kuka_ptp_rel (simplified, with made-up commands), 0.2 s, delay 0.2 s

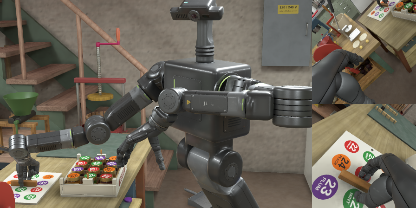R joints 47 20 9 37 -30 -93 112, 487 -556 26, 9 -8 -99, -65 -76 0, 31, tips 15 24 125, 24 70 125, 7 69 125, -10 40 66, -22 39 60. L joints 109 65 -104 133 89 -51 15, 347 148 292, 0 0 -100, -57 82 0, 96, tips 15 12 123, 21 -106 124, 4 -106 125, -13 -107 122, -28 -104 102. Torso joints 375. Base. Camera 958 1129 740, -54 -81 -23, -83 56 -2

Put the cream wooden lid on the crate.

R: PTP_REL {A1 -0.06, A2 0.00, A3 0.02, A4 0.12, A5 0.01, A6 -0.04, A7 -0.03}
R: GRIP(16.8)
R: SET_thumb({thumb_x 0.0, thumb_y 2.8, thumb_z 0.0})
R: SET_index({index_x 0.0, index_y -2.3, index_z 0.0})
R: SET_middle({middle_x 0.0, middle_y -1.8, middle_z 0.0})
L: PTP_REL {A1 0.02, A2 0.03, A3 0.01, A4 0.06, A5 -0.02, A6 -0.01, A7 0.04}
